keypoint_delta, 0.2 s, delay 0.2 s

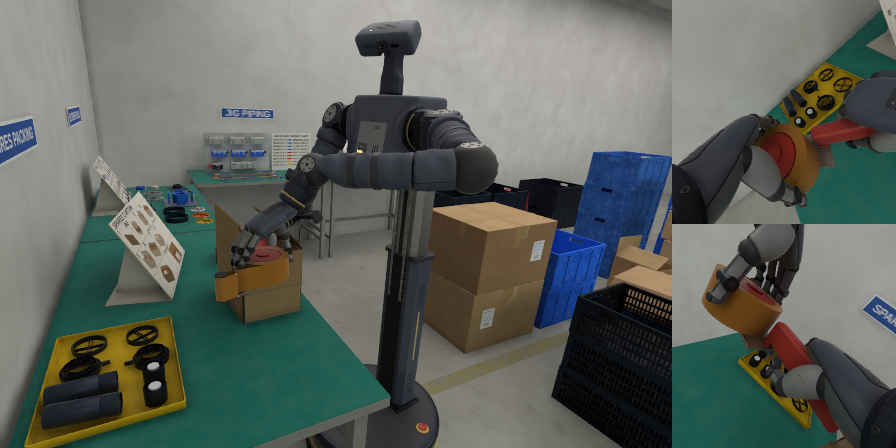R -192 398 861, -23 91 -34, -64 -41 -66, 0, tips 41 61 103, 20 39 76, 5 40 73, -10 38 59, -22 38 54. L -140 330 759, 1 100 -1, 92 -1 38, 96, tips 15 9 123, 22 -109 122, 5 -108 126, -12 -107 122, -28 -101 104. Base. Camera 625, 1 30 95, 100 -5 0

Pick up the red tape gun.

R502500502499499498500499498t492515491i500504477m504502480r500500500l501500500 L499499498473501489527499508t500484503i497512503m501509501r502506501l500500500 B500500500
